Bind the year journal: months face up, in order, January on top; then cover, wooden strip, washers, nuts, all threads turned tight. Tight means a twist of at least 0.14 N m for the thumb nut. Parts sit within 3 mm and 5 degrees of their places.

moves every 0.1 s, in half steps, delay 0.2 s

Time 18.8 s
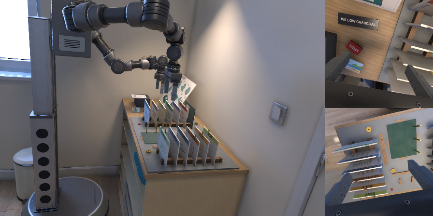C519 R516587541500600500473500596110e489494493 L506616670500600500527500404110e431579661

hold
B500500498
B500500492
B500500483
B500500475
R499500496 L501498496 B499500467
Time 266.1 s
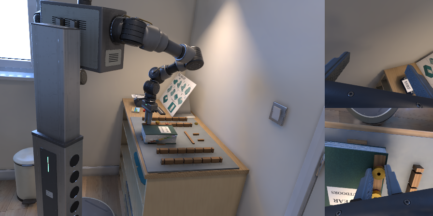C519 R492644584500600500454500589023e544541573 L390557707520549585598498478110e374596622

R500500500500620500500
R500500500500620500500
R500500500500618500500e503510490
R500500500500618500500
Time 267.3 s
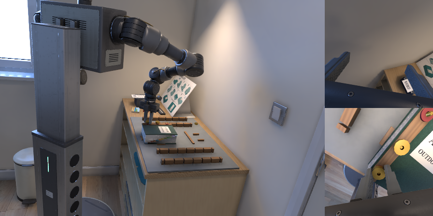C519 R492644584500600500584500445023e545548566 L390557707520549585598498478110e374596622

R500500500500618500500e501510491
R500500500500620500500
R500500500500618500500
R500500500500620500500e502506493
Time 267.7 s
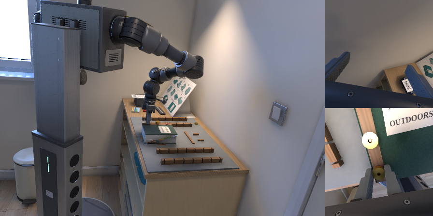C519 R492644584500600500522500402023e545550564 L390557707520549585598498478110e374596622

R500500500500618500500
R500500500500618500500
R500500500500618500500
R500500500500620500500e500508494
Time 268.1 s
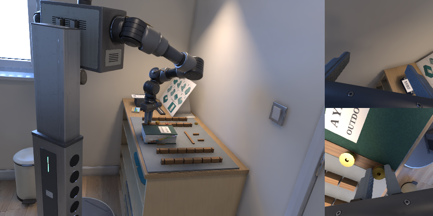C519 R492644584500600500430500428023e545552563 L390557707520549585598498478110e374596622

R500500500500618500500
R500500500500610500500
R500500500500570500500
hold
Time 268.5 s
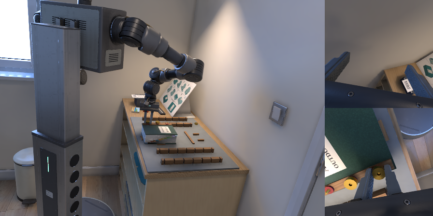C519 R492644584500600500400500508023e545554561 L390557707520549585598498478110e374596622

R500500500500504500500
hold
hold
R500500500500492500510
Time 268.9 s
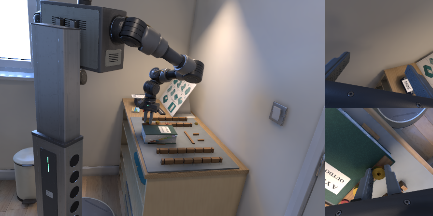C519 R492644584500600500408500538023e545555560 L390557707520549585598498478110e374596622

R500500500500478500500
R500500500500440500500e502490506
R500500500500404500500
R500500500500386500500
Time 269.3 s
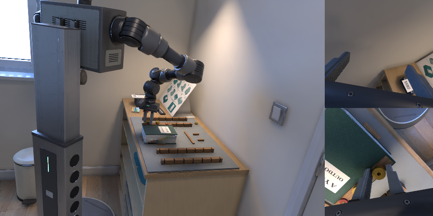C519 R492644584500600500405500531033e545555560 L390557707520549585598498478110e374596622

R499500498500384500500
R499500498500382500500e501488510
R500500500500380500500
R501500502500382500500
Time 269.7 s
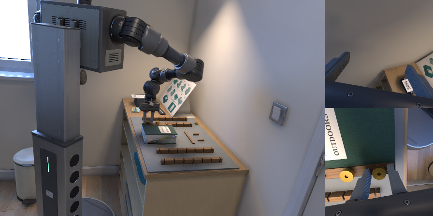C519 R493644584500600500410500456033e545553562 L390557707520549585598498478110e374596622

R500500500500384500500
R500500500500384500500e501488510
R500498500500382500500
R500498500500382500500
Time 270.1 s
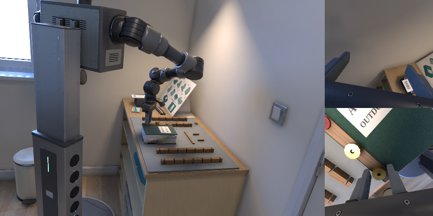C519 R493645584500600500466500406033e545551563 L390557707520549585598498478110e374596622

R500500500500382500500e501488510
R500500500500382500500
R500500500500384500500
R498500501500384500500
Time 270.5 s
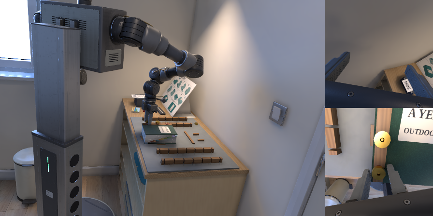C519 R493644584500600500560500420033e545549566 L390557707520549585598498478110e374596622

R500500500500382500500e500486511
R499500498500382500500
R500500500500384500500
R500498500500384500500
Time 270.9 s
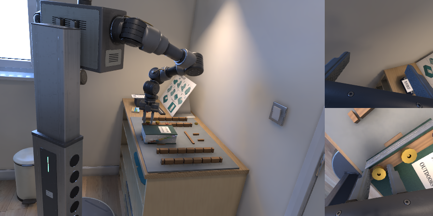C519 R493645584500600500600500496033e545546568 L390557707520549585598498478110e374596622

R500498500500382500500e500486511
R499500498498382501500
R500500500498390501500
R500500500500430500500
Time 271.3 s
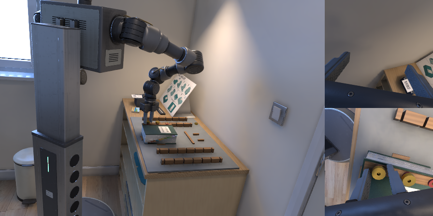C519 R493644584500600500575499566033e544544570 L390557707520549585598498478110e374596622

hold
hold
R499500498500500500500
R500500500500500500467
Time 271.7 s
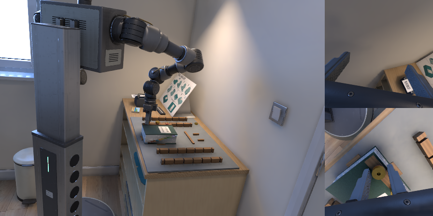C519 R493644584500600500522500598033e544543571 L390557707520549585598498478110e374596622

R500500500500504500500
R498500501500516500500
R499500498500554500500e501502497
R500500500501592502500
R500500500500612500500
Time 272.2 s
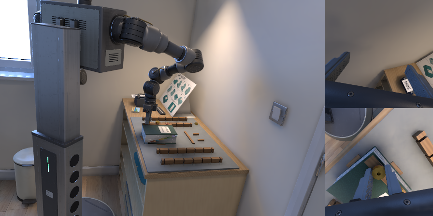C519 R493644584501600500527500596024e544543571 L390557707520549585598498478110e374596622

R500500500500614500500
R500500500500614500500e504508492
R500500500500616500500
R500500500500616500500
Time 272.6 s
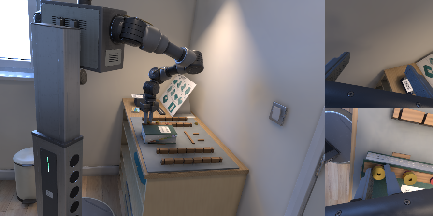C519 R492644584500600500585500552023e544545569 L390557707520549585598498478110e374596622

R500500500500616500500
R500500500500614500500e502506493
R500500500500614500500
R500500500500614500500
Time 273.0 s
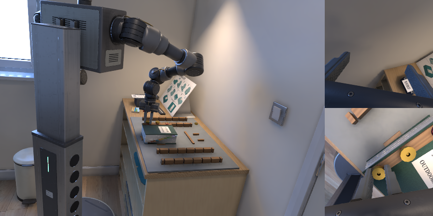C519 R492645584500600500595500469023e545548567 L390557707520549585598498478110e375596622

R500500500500616500500
R500500500500616500500e500508494
R500500500500616500500
R500500500500618500500
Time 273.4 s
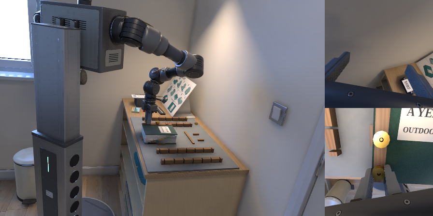C519 R492645584500600500539500408023e545550565 L390557707520549585598498478110e374596622

R500500500500616500500
R499500498500618500500e500506494
R499500498500614500500
R499500498500590500500
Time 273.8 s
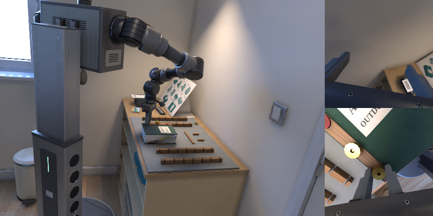C519 R492645584500600500457500410025e545552563 L390557707520549585598498478110e375596622

R500500500500560500500
R500500500500534500500
hold
hold
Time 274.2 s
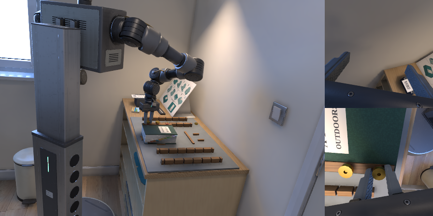C519 R493645584500600500411500454024e545553562 L390557707520549585598498478110e374596622

R500500500500502500512
hold
hold
hold
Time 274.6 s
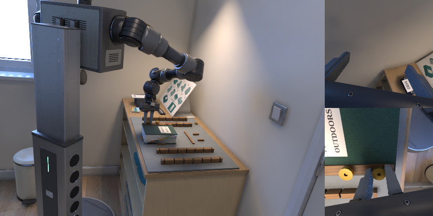C519 R493645584500600500409500458024e545553562 L390557707520549585598498478110e374596622

R500496500
R500476500e505478513
R498454501e508450529
R498448501e506438536
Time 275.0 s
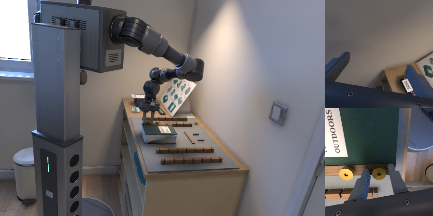C519 R493644584500600500409500459036e545553562 L390557707520549585598498478110e374596622

R500454500e504444530
R499472498e502468518
hold
hold
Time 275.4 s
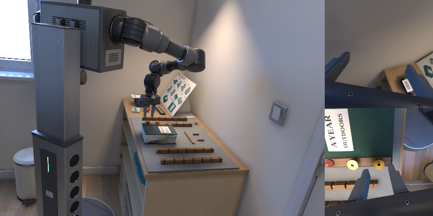C519 R492634584500600501409501459036e546542568 L390557707520549585598498478110e374596622

hold
R500500500
B500500507
B500500519
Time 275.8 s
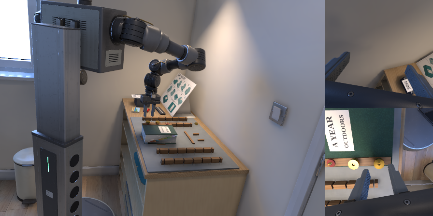C519 R493633584500600500409500459036e546541569 L390557707520549585598498478110e375596622

B500500533
L494502502 B500500544
R497500503 B500500555
L496500499 B500500564
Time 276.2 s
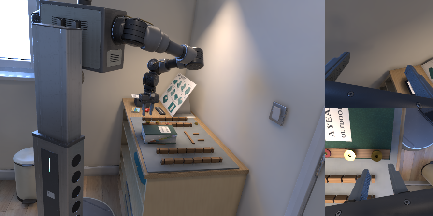C519 R489633590500600500412500453036e545541576 L379557706514549586599498485110e370596621

R498498501 B500500570
B500500573
B500500575
B500500576
